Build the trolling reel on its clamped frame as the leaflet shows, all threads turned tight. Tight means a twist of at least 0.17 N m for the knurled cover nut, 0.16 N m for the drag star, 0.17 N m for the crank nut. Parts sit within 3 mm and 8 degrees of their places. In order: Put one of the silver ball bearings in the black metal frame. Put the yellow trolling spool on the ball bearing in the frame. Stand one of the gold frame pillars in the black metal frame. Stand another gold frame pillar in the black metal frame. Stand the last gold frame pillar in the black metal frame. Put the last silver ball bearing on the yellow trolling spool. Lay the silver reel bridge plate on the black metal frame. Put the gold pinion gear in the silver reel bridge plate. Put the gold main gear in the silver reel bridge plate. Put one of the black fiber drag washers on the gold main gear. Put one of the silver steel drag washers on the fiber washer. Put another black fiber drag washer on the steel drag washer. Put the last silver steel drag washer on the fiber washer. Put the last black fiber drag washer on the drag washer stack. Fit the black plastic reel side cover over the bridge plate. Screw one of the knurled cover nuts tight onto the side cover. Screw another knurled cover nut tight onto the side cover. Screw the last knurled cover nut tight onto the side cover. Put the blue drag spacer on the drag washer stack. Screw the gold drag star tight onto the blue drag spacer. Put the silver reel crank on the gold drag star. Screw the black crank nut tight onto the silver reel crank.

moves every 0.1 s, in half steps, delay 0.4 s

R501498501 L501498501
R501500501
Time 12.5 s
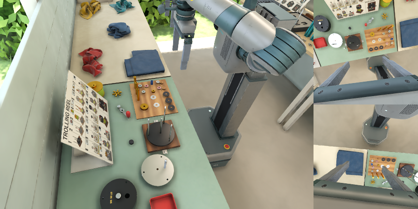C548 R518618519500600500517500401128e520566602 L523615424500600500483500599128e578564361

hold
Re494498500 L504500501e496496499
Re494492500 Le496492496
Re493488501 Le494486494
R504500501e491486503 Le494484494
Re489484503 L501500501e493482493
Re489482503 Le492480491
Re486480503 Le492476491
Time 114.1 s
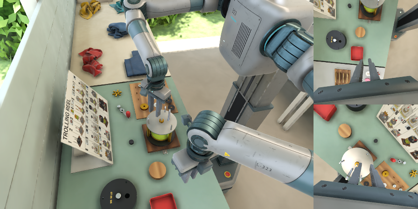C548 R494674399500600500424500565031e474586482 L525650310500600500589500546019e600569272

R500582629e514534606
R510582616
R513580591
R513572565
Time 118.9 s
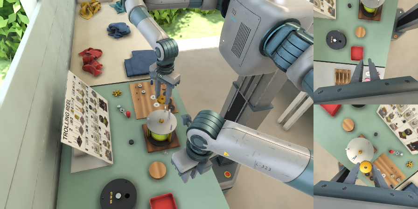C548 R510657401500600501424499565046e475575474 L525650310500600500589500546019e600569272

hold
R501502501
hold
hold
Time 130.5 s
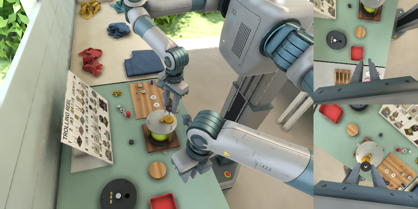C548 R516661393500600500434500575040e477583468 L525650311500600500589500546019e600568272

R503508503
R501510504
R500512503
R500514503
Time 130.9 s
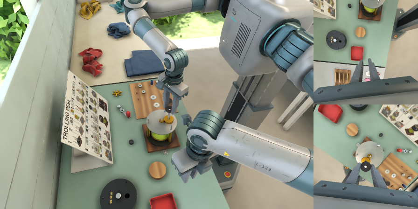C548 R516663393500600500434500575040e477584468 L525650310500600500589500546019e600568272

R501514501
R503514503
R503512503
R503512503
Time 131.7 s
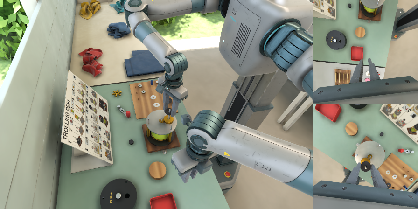C548 R516667393500600500434500575040e477587468 L525650310500600500589500546019e600568272

R501514504
R501514504
R503514503
R501514501
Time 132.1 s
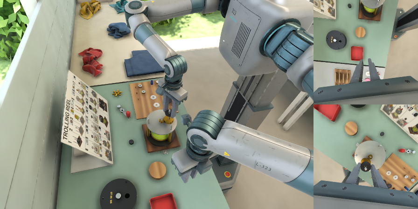C548 R516670393500600500434500575040e478589468 L525650311500600500589500546019e600568272

R501514501
R501512501
R501512501
R503512503
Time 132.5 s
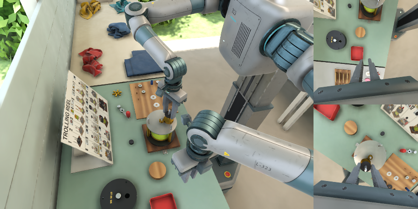C548 R516673393500600500434500575040e478590468 L525650311500600500589500546019e600568272

R503514503
R501514504
R501514504
R501514504
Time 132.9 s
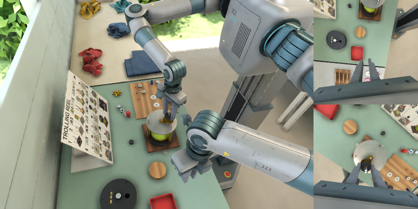C548 R516675393500600500434500575040e478592468 L525650310500600500589500546019e600568272

R501512501
R501510501
R501508501
R501508501e501502496
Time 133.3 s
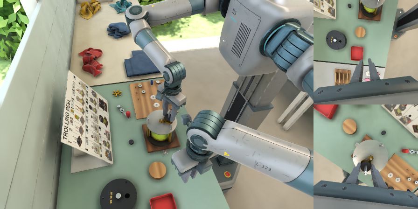C548 R516678393500600500434500575040e478594468 L525650311500600500589500546019e600568272

Re500498497
hold
R501498501500500500490
R503498503500500500490
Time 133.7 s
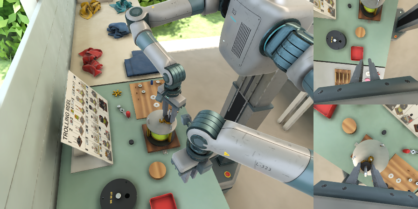C548 R516679393500600500434500575040e479595468 L525650311500600500589500546019e600568272

R501498504500500500490
hold
hold
R501498501
R501498501500500500514
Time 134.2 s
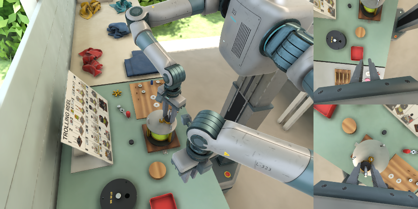C548 R516680393500600500434500575038e478594467 L525650310500600500589500546019e600569272

hold
hold
R503486503
R503472503
R501446501
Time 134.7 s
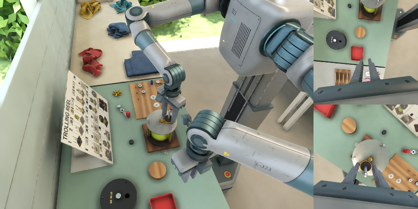C548 R516680393500600500434500575052e478594467 L525650311500600500589500546019e600569272

R503422503
R501394510
R497376523
R487408561
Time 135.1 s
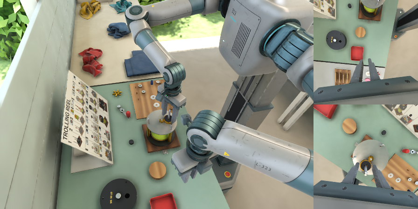C548 R516676393500600500434500575052e478592467 L525650311500600500589500546019e600569272

R473464604
R467526635
R464566647500500500500
R469590642e498552644
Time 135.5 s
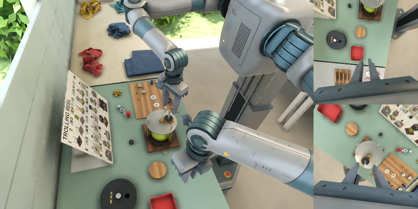C548 R515659396500600500434500575052e476581471 L525650310500600500589500546019e600569272

R471606634e508558637
R473616624e517562626
R476624616
R479628602
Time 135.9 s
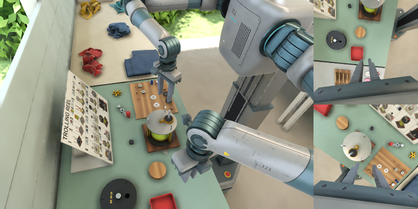C548 R508668421500600499434500575052e474585494 L525650311500600500589500546019e600569272

R481628586
R486616563e526560553
R491600539
R495574521
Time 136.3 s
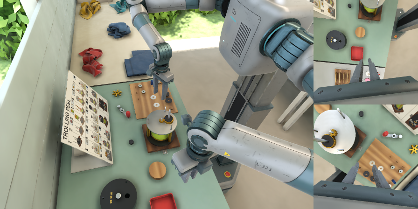C548 R505686437500600500434500575052e477596514 L526650310500600500589500546019e600569272

R501552510
R501530504
hold
hold
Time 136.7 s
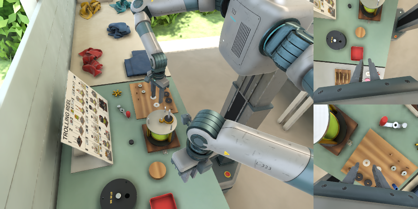C548 R503703445500600500434500575052e481606521 L525650311500600500589500546019e600569272

hold
hold
R501500501
R501504501
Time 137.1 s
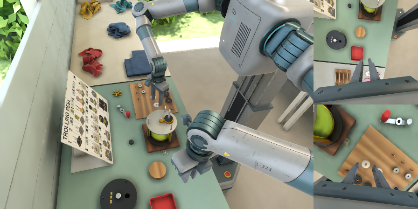C548 R503707445500600500434500575052e482608521 L525650311500600500589500546019e600569272

R501508501
R501512501
R501514501
R500514503
R501514504
R501514504
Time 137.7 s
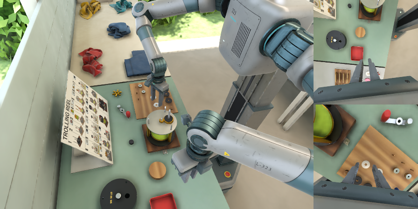C548 R502708445500600500434500575052e482609521 L525650311500600500589500546019e600569272

R503512503
R501510501
R501508501
R501508501
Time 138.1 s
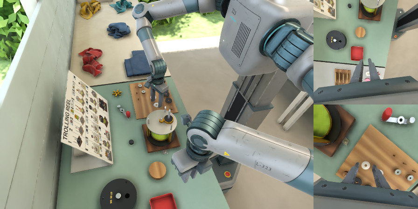C548 R502711445500600500434500575052e482611521 L525650311500600500589500546019e600569272

R501506501
R501506501
R500506503
R500506503500500500460
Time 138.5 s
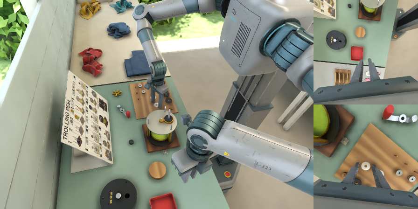C548 R502713445500600500434500575052e483612521 L525650311500600500589500546019e600569272

R501498501500500500460
R501498501500500500460
R501498501500500500467
hold
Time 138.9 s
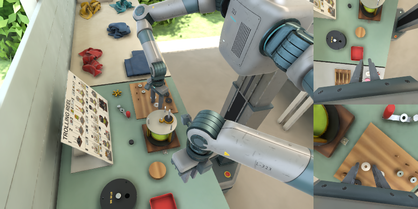C548 R503714445500600500434500575052e483612521 L525650311500600500589500546019e600568272

hold
hold
R501484501
R501468501
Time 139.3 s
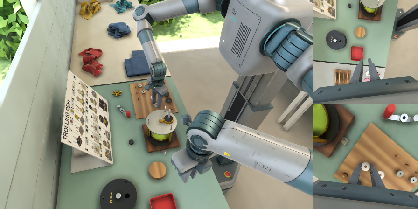C548 R502714445500600500434500575032e483612520 L525650311500600500589500546019e600569272

R503442494
R507420485
R512396463e474442467
R516380445e470436446
R522370425e467432423
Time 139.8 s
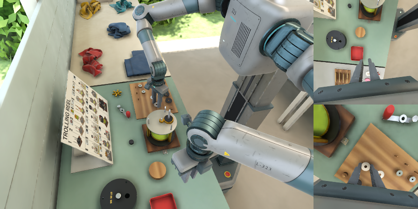C548 R502711445500600500434500575032e482610521 L525650311500600500589500546019e600569272

R527366410e469430405
R530368399e472428394
R531374391e479428381
R534380386
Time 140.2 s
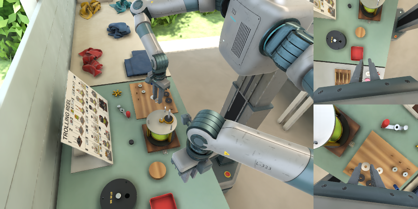C548 R504694438500600500434500575032e478601514 L525650311500600500589500546019e600568272

R534388380
R535402379
R534422383
R531456400
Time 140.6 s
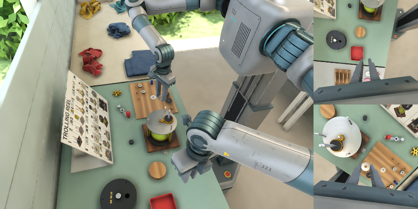C548 R508673422500600500434500575032e474589495 L525650310500600500589500546019e600568272

R524488421
R516512451
R507522476
R504518493
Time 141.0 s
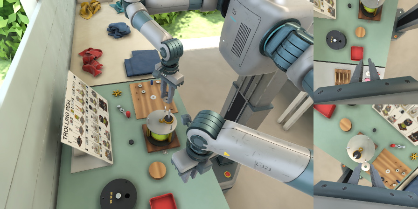C548 R514658402500600501434499575032e475582474 L525650310500600500589500546019e600568272

hold
hold
hold
hold
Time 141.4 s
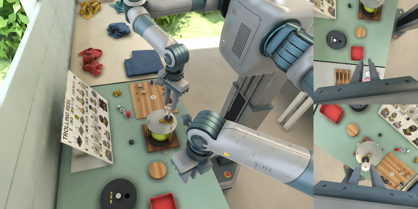C548 R516659393500600501434500575032e477584468 L525650310500600500589500546019e600568272

R500500503
R500504503
R500508503
R501508501
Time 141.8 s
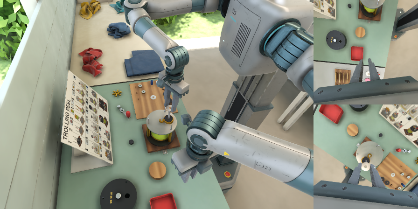C548 R516660393500600500434500575032e477584468 L525650310500600500589500546019e600568272

R503508503
R503508503
R503508503
R501508504
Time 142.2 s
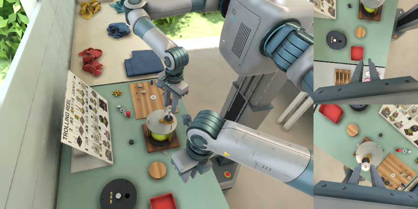C548 R516661393500600500434500575032e477585468 L525650311500600500589500546019e600568272

R500508503
R500510503
R501512501
R503514503
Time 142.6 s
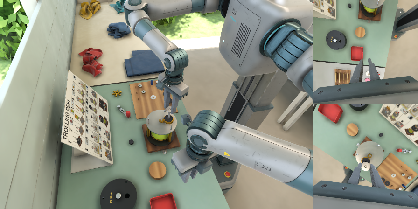C548 R516663393500600500434500575032e477586468 L525650310500600500589500546019e600568272

R503514503
R503514503
R501512501
R501512501
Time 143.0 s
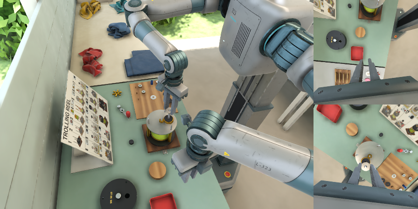C548 R516665393500600500434500575032e477587468 L525650311500600500589500546019e600568272

R500514503e500502500
R501514504e500502500
R503514503e501508499
R503512503e501510499
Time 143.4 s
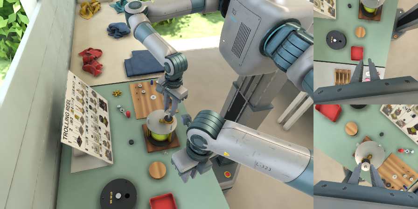C548 R516667393500600500434500575032e478589468 L525650311500600500589500546019e600568272

R503514503
R501514501
R501514501
R501512501
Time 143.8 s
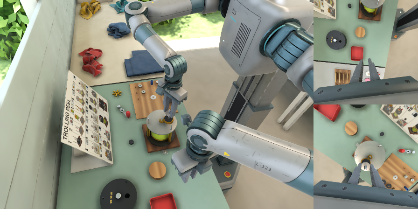C548 R516670393500600500434500575032e478590468 L525650311500600500589500546019e600568272

R501512504
R501514504
R500514503
R501514501
